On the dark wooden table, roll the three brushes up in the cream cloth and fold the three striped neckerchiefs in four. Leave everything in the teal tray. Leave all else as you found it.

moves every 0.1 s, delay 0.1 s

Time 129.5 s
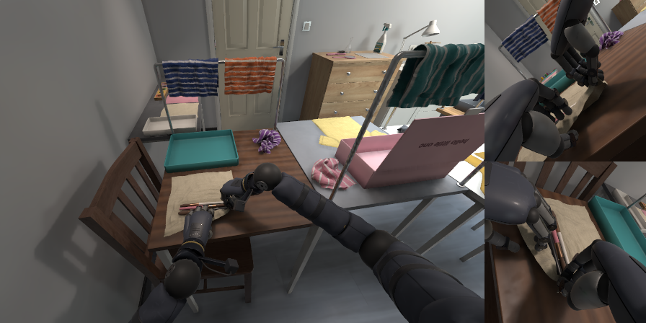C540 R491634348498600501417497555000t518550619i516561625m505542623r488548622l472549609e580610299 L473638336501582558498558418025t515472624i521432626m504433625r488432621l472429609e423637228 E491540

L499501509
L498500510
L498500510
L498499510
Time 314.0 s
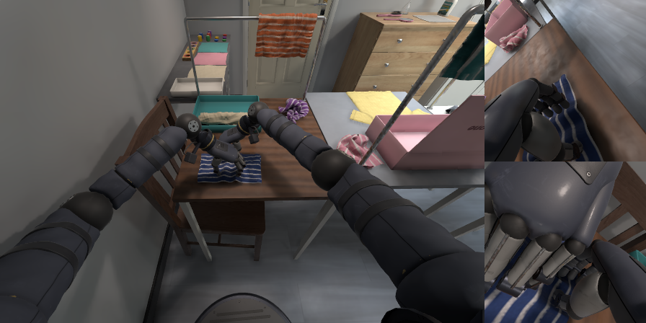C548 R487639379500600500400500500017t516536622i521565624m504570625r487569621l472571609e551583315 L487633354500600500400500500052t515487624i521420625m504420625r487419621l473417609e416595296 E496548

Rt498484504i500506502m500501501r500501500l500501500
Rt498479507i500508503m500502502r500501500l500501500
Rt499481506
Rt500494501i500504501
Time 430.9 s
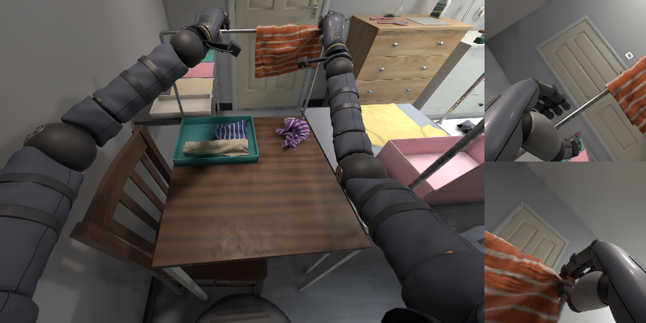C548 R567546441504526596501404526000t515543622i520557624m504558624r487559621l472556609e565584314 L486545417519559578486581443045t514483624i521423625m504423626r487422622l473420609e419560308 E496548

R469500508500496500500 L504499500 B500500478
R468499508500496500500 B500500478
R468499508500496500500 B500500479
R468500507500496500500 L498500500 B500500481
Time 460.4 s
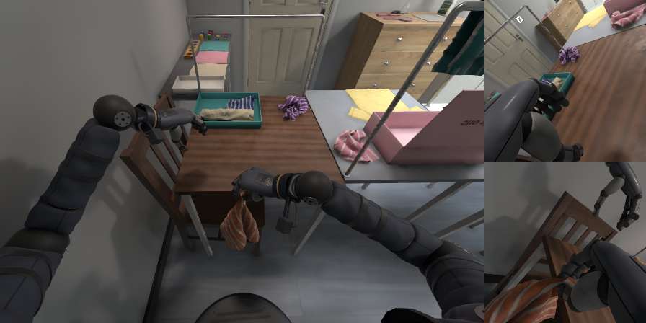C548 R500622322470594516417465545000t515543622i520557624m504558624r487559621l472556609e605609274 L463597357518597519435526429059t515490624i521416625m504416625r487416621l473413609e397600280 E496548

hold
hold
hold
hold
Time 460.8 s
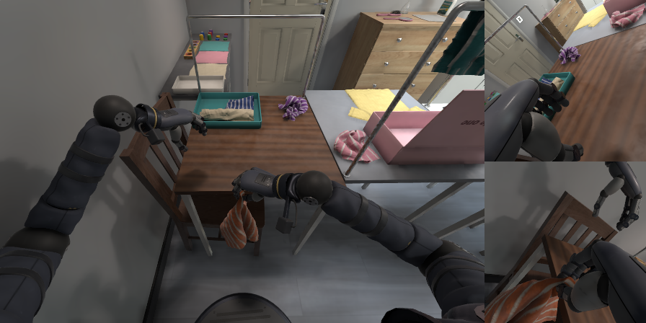C548 R500622322470594516417465545000t515543622i520557624m504558624r487559621l472556609e605609274 L463597357518597519435526429059t515490624i521416625m504416625r487416621l473413609e397600280 E496548

hold
hold
hold
hold
R500504503499505499500
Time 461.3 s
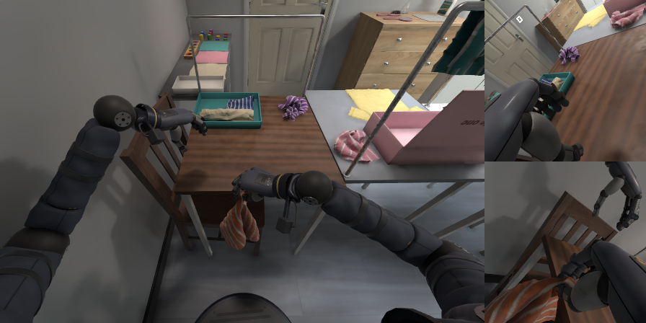C548 R500622322470594516417465545000t515543622i520557624m504558624r487559621l472556609e605609274 L463597357518597519435526429059t515490624i521416625m504416625r487416621l473413609e397600280 E496548

R499509506499510498500
R499511507499512498500
R499511508499512498500
R500511508498512498500
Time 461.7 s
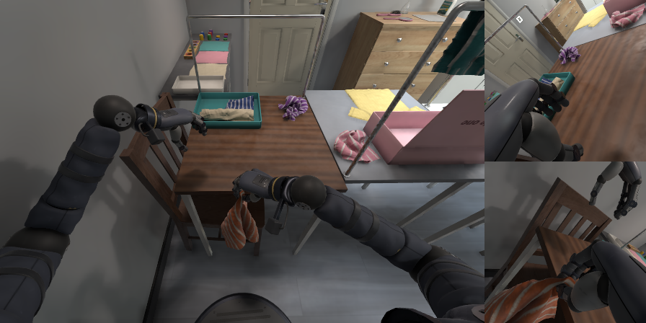C548 R500625324474595519424468556000t515543622i520557624m504558624r487559621l472556609e601613273 L463597357518597519435526429059t515490624i521416625m504416625r487416621l473413609e397600280 E496548

R500510507499511498500
R499510507499511498500
R499510508499511498500
R499508511498508498500
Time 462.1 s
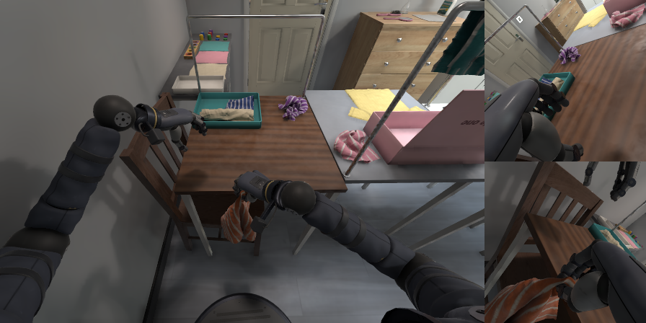C548 R500630328480596520433472569000t515543622i520557624m504558624r487559621l472556609e595618271 L463597357518597519435526429059t515490624i521416625m504416625r487416621l473413609e397600280 E496548

R500505513498504498500
R500503515498503497500
R500503514497502497500
R499502514497502498500
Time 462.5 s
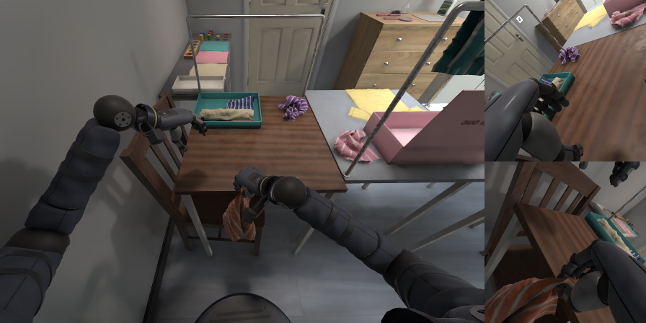C548 R500632333485597518438476574000t515543622i520557624m504558624r487559621l472556609e591620273 L463597357518597519435526429059t515490624i521416625m504416625r487416621l473413609e397600280 E496548

R500503515498502498500
R500503515498502498500
R500503515498502498500i500495499
R500501517
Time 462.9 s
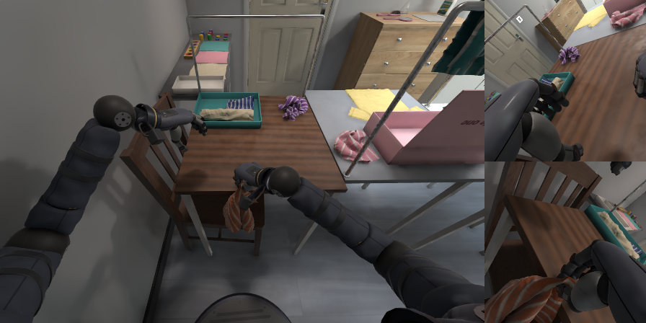C548 R500634340488598515439481577000t515543622i520557624m504558624r487559621l472556609e587619277 L463597357518597519435526429059t515490624i521416625m504416625r487416621l473413609e397600280 E496548

R500500519
R500500520500499500500t501506498m500499500
R500501519
R500500519500499500500
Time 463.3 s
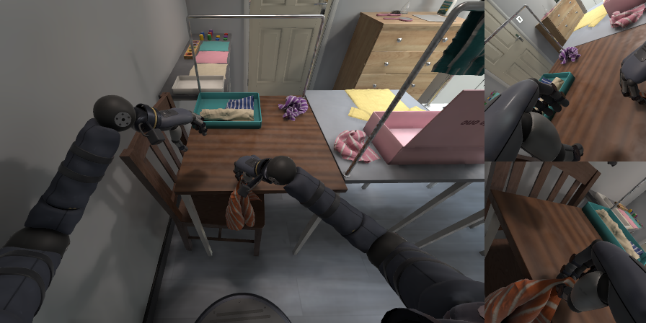C548 R500634348489598514439482577000t515543622i521557625m504558624r487559621l472556609e585617282 L463597357518597519435526429059t515490624i521416625m504416625r487416621l473413609e397600280 E496548

R500500519500498500500i500495498l500499500
R500500520
R500500520500499500500
R500500520500499500500
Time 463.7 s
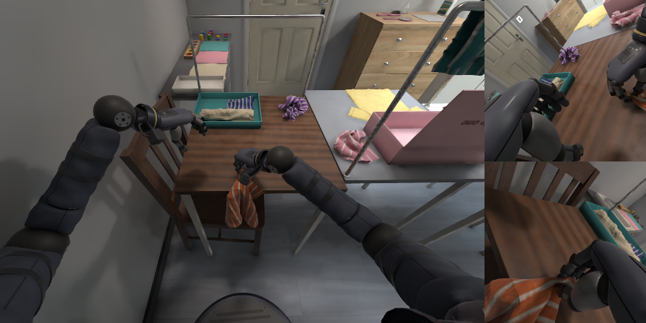C548 R500634356489598513437483576000t516543622i521557625m504557624r487559621l472556609e583615286 L463597357518597519435526429059t515490624i521416625m504416625r487416621l473413609e397600280 E496548

R501500520500499500500
R501500519500499500500
R500499520501499500500
R500500519501498500500
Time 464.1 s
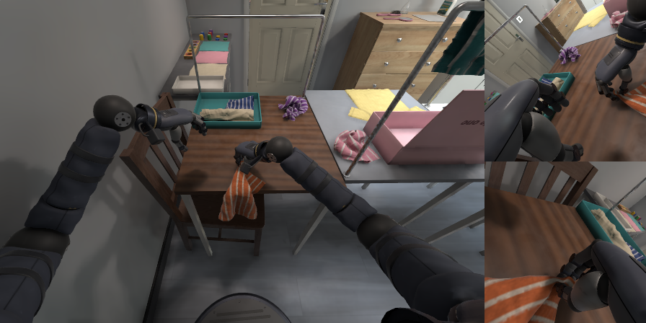C548 R500634365489599513436483575000t516543622i521557625m504557624r487559621l472556609e581612291 L463597357518597519435526429059t515490624i521416625m504416625r487416621l473413609e397600280 E496548

R500500518
R501501511
R500500504
hold
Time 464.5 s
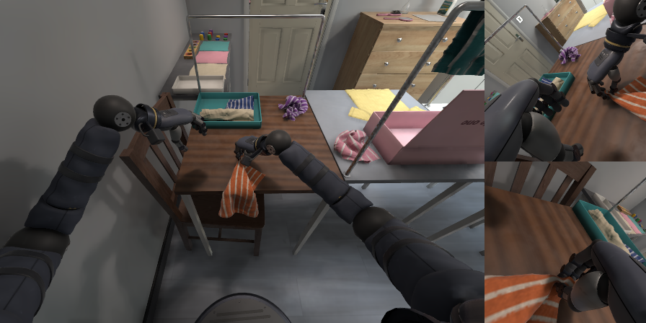C548 R500635371489598513435483574000t516543622i521557625m504557624r487559621l472556609e579609294 L463597357518597519435526429059t515490624i521416625m504416625r487416621l473413609e397600280 E496548

hold
hold
hold
hold
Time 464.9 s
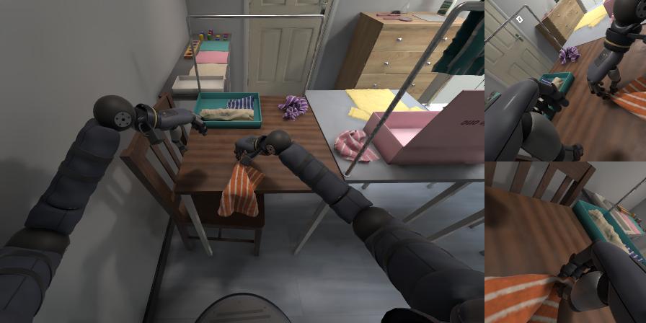C548 R500635371489598514435482574000t516543622i521557625m504557624r487559621l472556609e578610294 L463597357518597519435526429059t515490624i521416625m504416625r487416621l473413609e397600280 E496548

hold
hold
hold
hold
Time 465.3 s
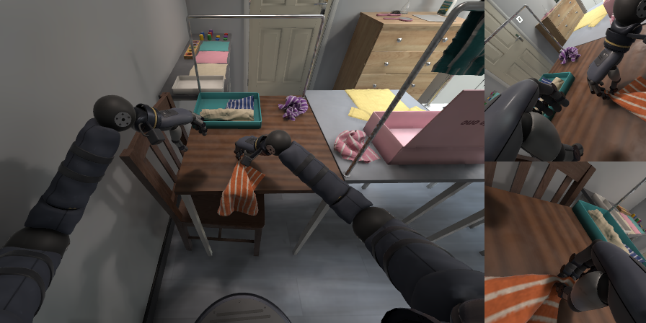C548 R500635371489598514435482574000t516543622i521557625m504557624r487559621l472556609e578610294 L463597357518597519435526429059t515490624i521416625m504416625r487416621l473413609e397600280 E496548

hold
hold
R500500501499499500500 L501501499500499500500
R500500504499496500500 L507506494501496499500
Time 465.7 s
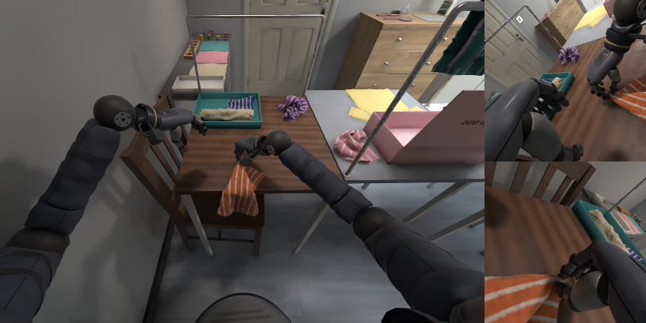C548 R500635371489598513435482574000t516543622i521557625m504557624r487559621l472556609e578610294 L463597357518597519435526429059t515490624i521416625m504416625r487416621l473413609e397600280 E496548

R500499507500492500500 L513511488502494499500t500498500i500501500r501501500l500501500
R501500509500491500500 L515514484503492499500t500499500m500501500
R501500510500491500500 L515514484503491498500t500499500r500502500l500502500
R500500509500491500500 L515514484502492498500t500494500i500503500m500502500
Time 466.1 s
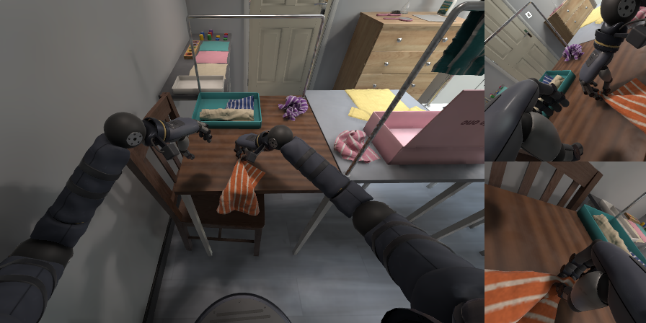C548 R500635374488599511427483566000t516543622i521557625m504557624r487559621l472556609e578607297 L468602353517596524443530423057t515489624i521417625m504417625r488416622l473414609e398605276 E496548

R500499509500491500500 L515514484502492498500t500499500i500501500m500501500r500502500l500502500
R500500509500491500500 L515514484503492498500t500495500i500503500m500501500r500501500
R501499510500491501500 L516514484503492498500t500501500i500501500r500501500
R501500510500491500500 L515514484503492499500m500502500r500501500
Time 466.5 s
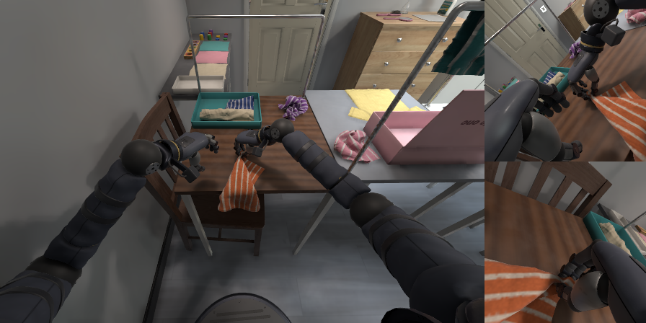C548 R500635378486599509418483555000t516543622i521557625m504557624r487559621l472556609e576604300 L474608346517594530454534418052t515485624i521419625m504418625r487418622l473417609e402613270 E496548

R500500509500491500500 L515514485503492499500t500501500m500501500l499501500
R500500509500490500500 L515514488503492499500i500501500m500502500r500501500
R501499510501491500500 L515514491503491499500m500501500r500501500l500501500
R500499510501491500500 L515513493503491499500t500495500i500503500m500501500r500501500
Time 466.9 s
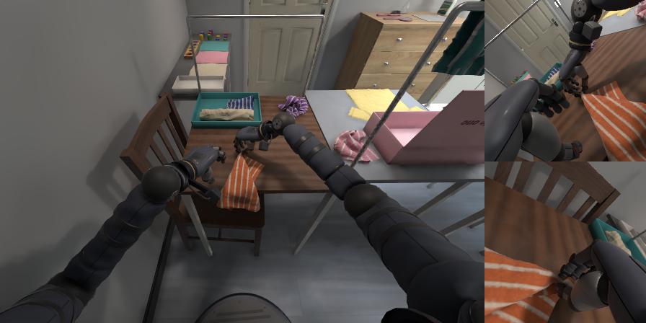C548 R500635382485599507411483543000t516543622i521557625m504557624r487559621l472556609e573600304 L481614340515592536465539415052t515486624i521420625m504419625r487419622l472418609e409621263 E496548

R500500509500491500500 L515514493503492499500t501500500i499500500r500502500l500501500
R500499509500491500500 L514514493504492499500t500495500i500502500m500502500
R500500509500491500500 L514514493504492499500t500501500i500501500m500501500l500502500
R500500509500491500500 L515513493504492499500t500496500i500503500m500501500l500501500
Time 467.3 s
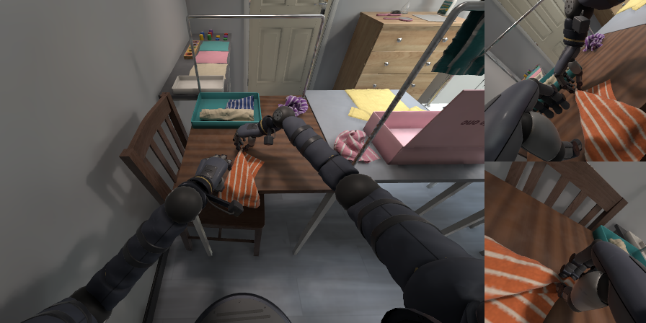C548 R500635386484599506407483532000t516543622i521557625m504557624r487559621l472556609e567595308 L486619338512590542475543413049t515484624i521421625m504420625r488421622l473418609e418627256 E496548

R500500509500491500500 L515513493504492499500t500501500i500501500r500501500l500501500
R500500510500491500500 L515514493503491499500m500502500e520508484
R500499508500491500500 L513513493503492500500e515505490
R500499504500494500500 L508508496502495500500m500501500e507502496
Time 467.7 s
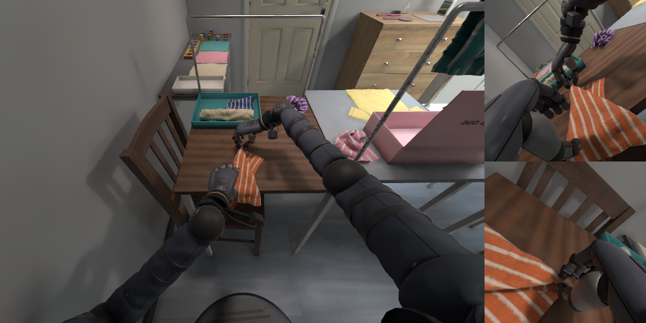C548 R500635390483598503403482519000t516543622i521557625m504557624r487559621l472556609e558588313 L492625335508588548487548413046t515483624i521423625m504422625r488422622l473420609e427632249 E496548

hold
hold
hold
hold
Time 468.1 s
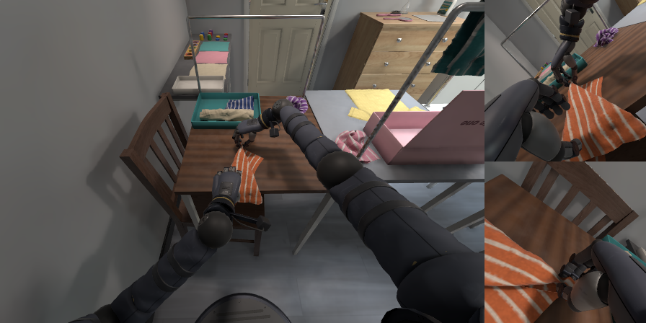C548 R500635391482598502403482514000t516543622i521557625m504557624r487559621l472556609e554584315 L495627334506587550491550414046t515484624i521423625m504423625r488422622l473420609e429633248 E496548

hold
hold
hold
hold
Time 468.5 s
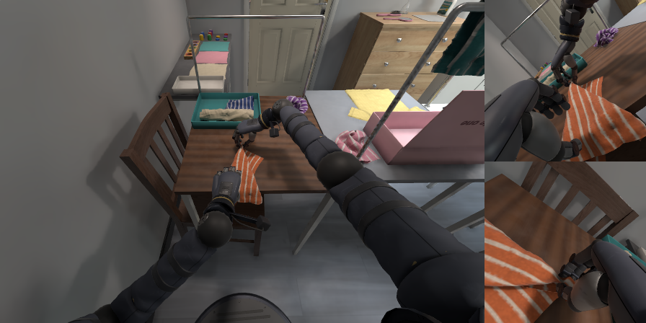C548 R500635391483598502403482514000t516543622i521557625m504557624r487559621l472556609e554584315 L494627334506587549491550414046t515484624i521423625m504423625r488422622l473420609e429633248 E496548

hold
hold
hold
hold
hold
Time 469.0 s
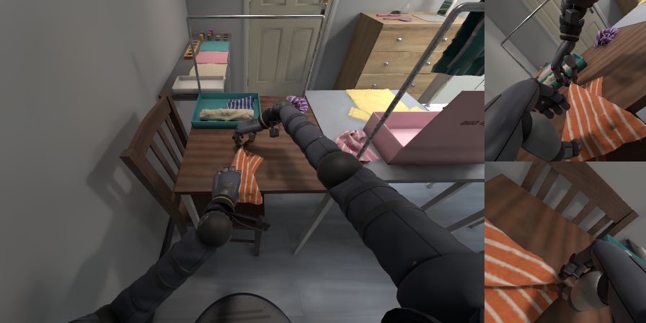C548 R500635391483598502403482514000t516543622i521557625m504557624r487559621l472556609e554584315 L494627334506587549491550414046t515484624i521423625m504423625r488422622l473420609e429633248 E496548

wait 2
L499507496506499500500t500501500i500499500m500499500r500499500l500499500
L498515493512499499500t500502500i500498500m500498500r500498500l500498500
L497519491514499498500
L497518492514498498500t500502500i500498500m500498500r500498500l500498500
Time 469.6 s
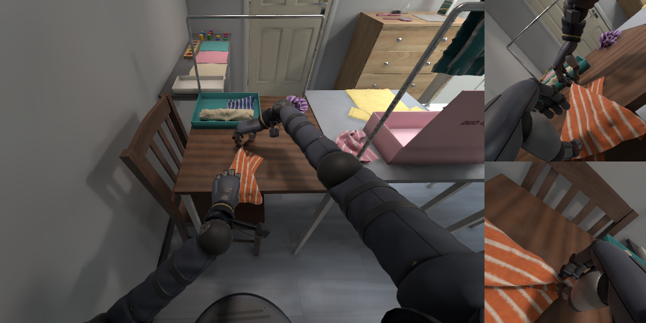C548 R500635391483598502403482514000t516543622i521557625m504557624r487559621l472556609e554584315 L494630333505582557492557418048t515484624i521422625m504422625r488421622l473419609e427633243 E496548

L497518492514498499500
L498518493514499499500t500502500i500498500
L499515496511500499500t500501500i500499500m500499500
L500511500507500500500t500501500i500499500r500499500
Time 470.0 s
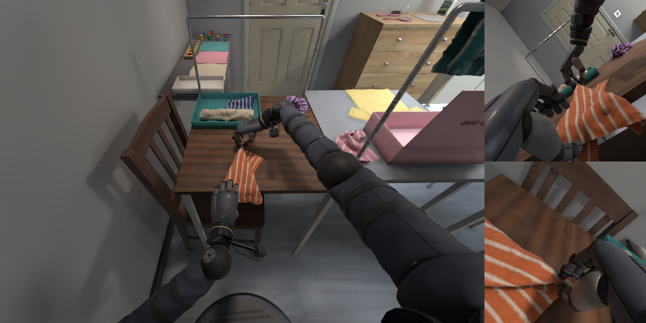C548 R500635391483598502403482514000t516543622i521557625m504557624r487559621l472556609e554584315 L493637331506569573495573432051t515486624i521420625m504420625r487419622l473417609e424634231 E496548

L500509503505500500500
L500509504505500499500t500501500i500499500m500499500l500499500
L500509503506500499500
R500500500 L500509503505500500500
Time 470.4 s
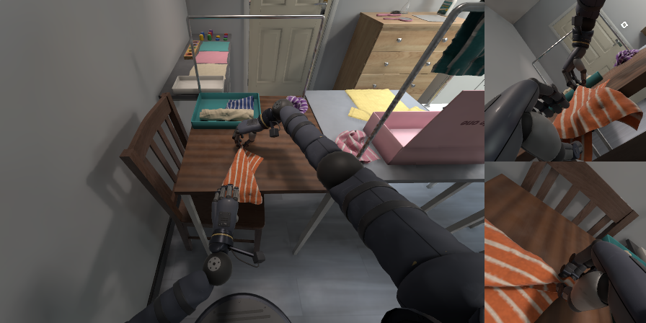C548 R500635391483598502403482514000t516543622i521557625m504557624r487559621l472556609e554584315 L493641331506561579495579439053t515487624i521419625m504419625r487419622l473417609e424634229 E496548

L499505506503500500500
L499501510
L500500512
L501499512
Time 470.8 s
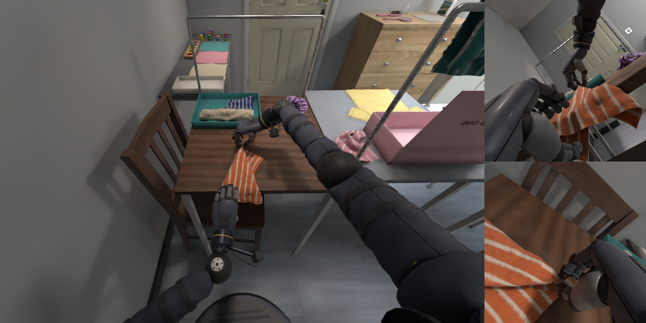C548 R500635391483598502403482514000t516543622i521557625m504557624r487559621l472556609e554584315 L493643334507557582495582443054t515488624i521419625m504419625r487419622l473416609e424634231 E496548

L500499511
L500499510t500497500i500503500m500503500r500502500l500503500
L500498506499500500500t501495500i500502500m500501500
L500497502497500500500t500496500i500503500m500503500r500503500l500502500
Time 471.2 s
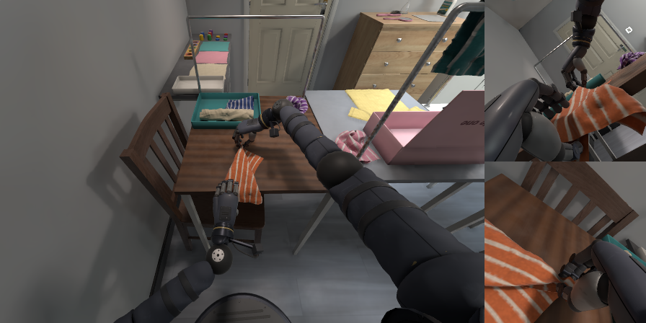C548 R500635391483598502403482514000t516543622i521557625m504557624r487559621l472556609e554584315 L493643339507557582495582443053t515487624i521419625m504419625r487419622l473416609e425634235 E496548

L500496500497500500500t500498500m500501500r500506500l500506500
L500495499497500500500t500494500i500504500m500503500r500506500l500506500
L500496500497500501500t500496500i500505500m500505500l500504500
L500496500497500501500i500505500m500505500l500502500
